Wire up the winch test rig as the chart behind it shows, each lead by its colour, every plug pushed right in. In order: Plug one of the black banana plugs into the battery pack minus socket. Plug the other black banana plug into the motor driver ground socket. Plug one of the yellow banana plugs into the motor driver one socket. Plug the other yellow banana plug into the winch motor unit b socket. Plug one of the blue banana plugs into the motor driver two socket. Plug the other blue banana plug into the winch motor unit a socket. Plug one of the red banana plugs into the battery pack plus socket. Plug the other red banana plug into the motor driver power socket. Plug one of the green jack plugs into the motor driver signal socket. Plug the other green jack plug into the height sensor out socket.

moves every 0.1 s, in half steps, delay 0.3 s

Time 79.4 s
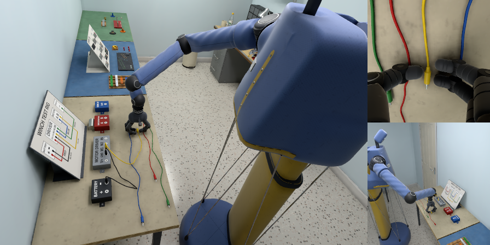C540 R461755518498600507404500473018t500479658i515519660m485520660e522632595

R504498500t500505500i500495499m500495500
R504498502i500495500
Rt500504500i500495500m500495500
Rt500503500i500495500m500495500
Rt500503500i500495500m500495500
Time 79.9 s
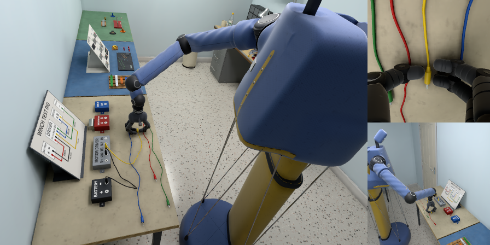C540 R462756518498600507404500473010t500483658i515515660m485516660e522632595

R502498498t500499500i500495500m500499500
R502502498i500495500m500501500
R502504498i500494500
Rt500501499i500499499m500498499
Rt500504499i500499499m500496499
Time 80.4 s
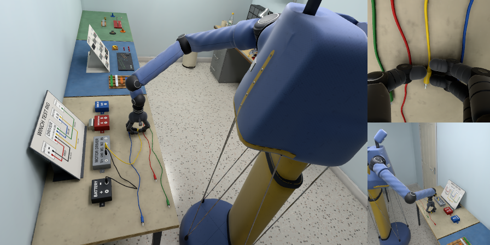C540 R462756518498600507404500473004t500484658i515509660m485512660e522632595

hold
Ri500498499
hold
hold
R502492498
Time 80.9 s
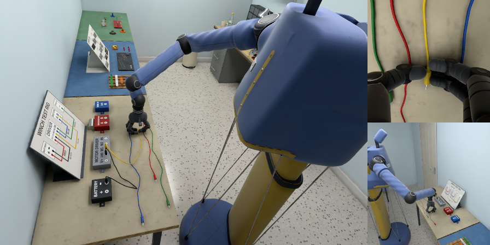C540 R462756518498600507404500473003t500485658i515508660m485512660e522632595

R502486500
R502478500
R502470498t500503498m500497498e493474508
R502466496t500504498i500497499m500496498e487464509
R500468498e486466507
R502482498t500505498i500496498m500495498e492482505
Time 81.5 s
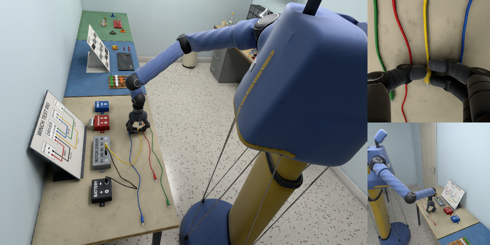C540 R462753519498600507404500473002t500486658i515508660m485512661e522630596

Rm500495497e498494502
Rt500506497i500495497m500494497
R502496498
Rt500507496i500494497m500493496
R502502498
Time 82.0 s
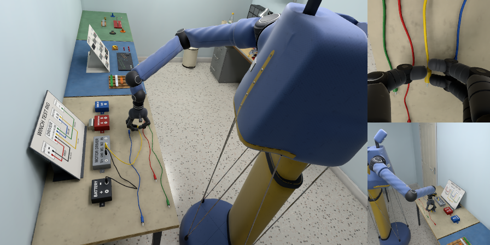C540 R462749519498600507404500473001t500486659i515508660m485512661e520625597

R502506498t500508496m500492496
R502508498i500494496
R502508498t500509495i500493496m500491495
R502510498
R502508498t500510494i500492496m500490495
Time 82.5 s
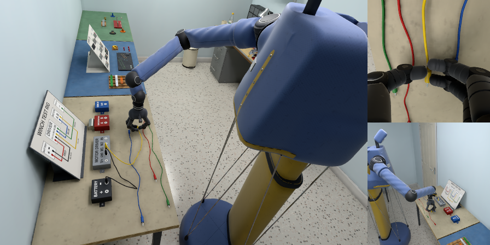C540 R462750519498600507404500473001t500486659i515507660m485512661e520626596

R502508498
R502508498t500511493i500492495m500489494
R502508498t500512493
R502508498i500491495m500488494
R502508500
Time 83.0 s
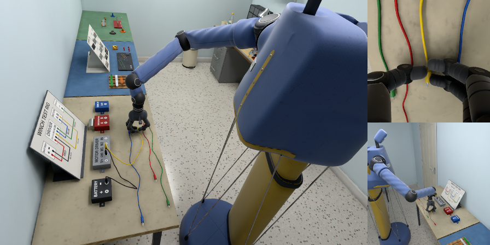C540 R462753518499600507404500473000t500486659i515506660m485512661e520627595

R502508500
R502496498t500513492i500491494m500487493
R502494498t500514492i500490494
Rt500514491
Rm500486492
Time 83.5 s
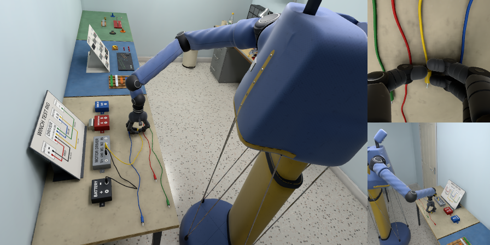C540 R462755518498600507404500473000t500486659i515506660m485512661e520628595

hold
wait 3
R502496500t500507495i500497496m500493495
R502494498t500497498i500509499m500503498
R502494498t500490501i500515500m500510499
Rt500488502i500516500m500511499
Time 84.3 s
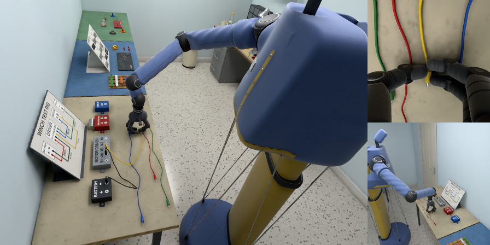C540 R462755519498600507404500473000t500487659i515506660m485512661e520628595

Rt500492500i500510500m500508500
R502494498i500504500m500503500
R502492498t500500499
R502486498
R502482498
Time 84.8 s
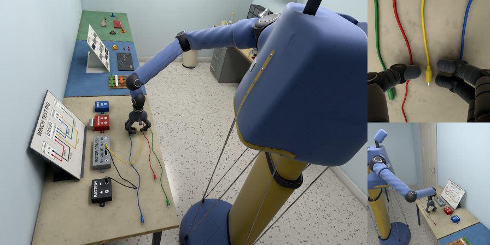C540 R462754519498600507404500473025t500476659i515523660m485523660e520628595

R500478498
R500478498
R502484498
hold
hold
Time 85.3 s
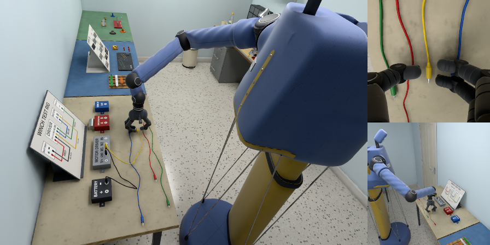C540 R462750519498600507404500473024t500476658i515523660m485523660e520626596

hold
R502498498500498500500t500501500i500499500m500499500
R502500498498494500500t500505498i500496499m500496499
R500500498498490500500t500502500i500499500m500499500
R500500500500490500500t500505498i500496499m500496499
R502502498500492500500t500500501i500499500m500499500
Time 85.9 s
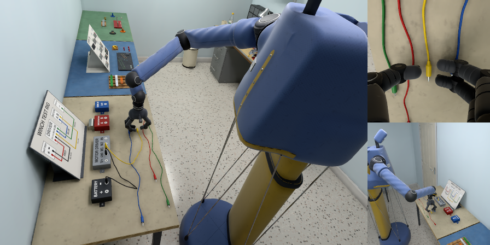C540 R462750519498600506404500471022t500477658i515521660m485522660e520626597

R502506498t500503499i500496499m500496499
R502508498t500499500i500499500m500499500
R502508498t500499501i500501501m500501501
R502508498
R502508498t500499501
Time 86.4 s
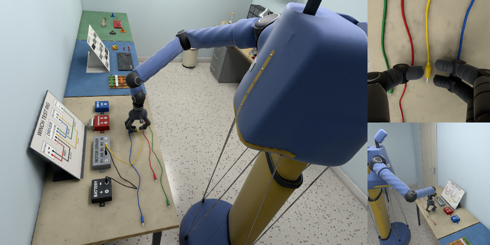C540 R462752519498600506406500466014t500481657i515518659m485518659e521627597

R502508498
R502508498
R502508498
R502508498
R502508498
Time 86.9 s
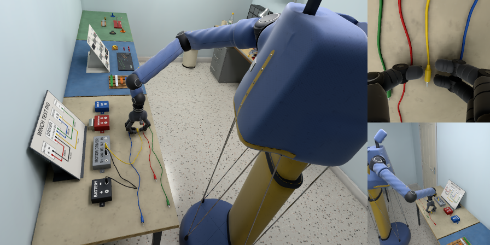C540 R462754519498600506406500466018t500479658i515519660m485519660e521628596

R502496498
hold
hold
hold
hold
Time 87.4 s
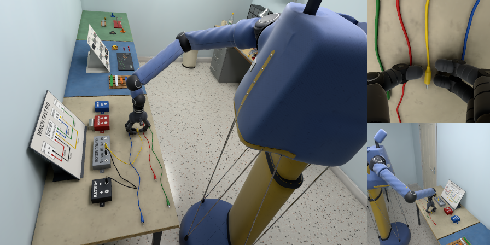C540 R462755519498600505406500466018t500479658i515519660m485519660e521629596

hold
Rt500501500i500499500m500499500
R502498500502500502500t500505500i500495500m500495500
R504498500
R504498500t500504500i500495500m500495500
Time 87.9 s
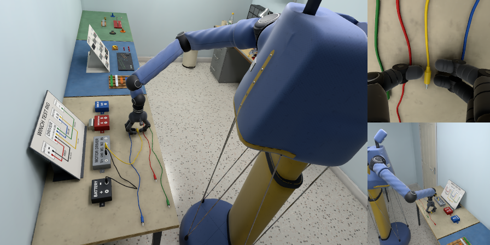C540 R462755518498600506406500466017t500479658i515519660m485519660e521629596

Rt500503500i500495500m500495500
Rt500503500i500495500m500495500
R502498498t500504500i500495500m500495500
R502500498t500498500i500495500m500501500
R502504498i500495500
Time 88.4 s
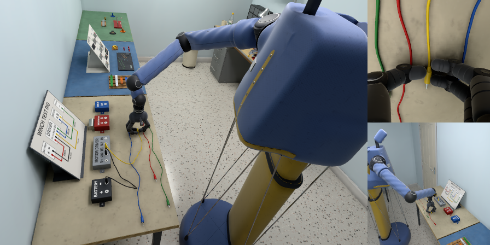C540 R462756519497600506406500466004t500485659i515512660m485512660e521629596

Ri500494499
Rt500504498i500498498m500496498
hold
Rm500496499
hold
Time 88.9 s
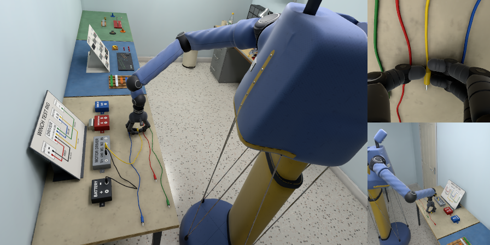C540 R462756519497600506406500466004t500484658i515507660m485513660e521629596

hold
R502492498
R502484498
R502474498
R502468498t500504498
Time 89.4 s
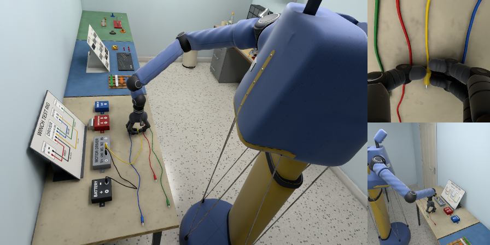C540 R462756519497600506406500466003t500485658i515508659m485512660e521629596

R500466498i500497499m500497498
R500470498t500505498m500496498
R500480498
R502492500t500506498i500496498m500495498
hold
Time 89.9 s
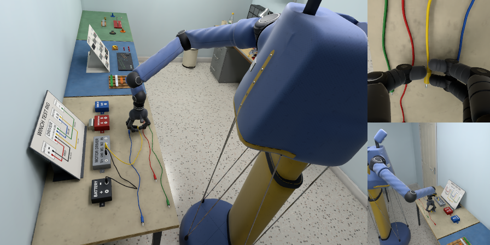C540 R462749519497600506406499466002t500485658i515508660m485512660e521626597

Rt500507496i500494497m500494497
R502496498502500500500
R502488498500500500500t500508495m500492496e492486501
R500464496498502500500e487456511
R498444500488508501500t500509495i500493496e508452532
